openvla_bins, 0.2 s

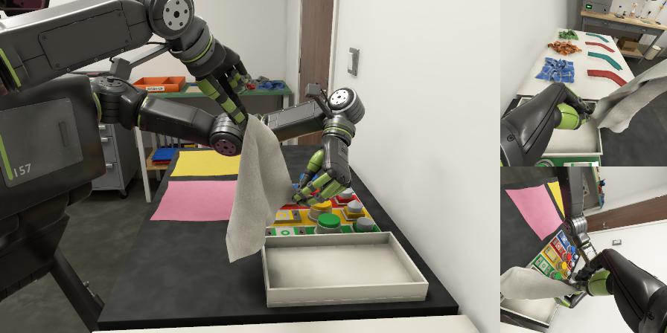R -19 -89 617, 56 75 34, -4 -39 92, 0, tips 14 39 126, 25 49 125, 7 52 127, -10 41 60, -21 41 54. L 97 60 687, -65 74 17, -31 -47 83, 0, tips 14 -41 125, 24 -49 125, 5 -47 126, -10 -43 56, -22 -42 51. Base. Camera 494, -2 -92 -38

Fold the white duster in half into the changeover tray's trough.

128 128 128 128 128 128 0 128 128 128 128 128 128 128 128 128 128 128 128 128 128 128 130 127 128 128 128 128 1 128 128 128 128 128 128 128 128 128 128 128 128 128 128 128 128 128 128
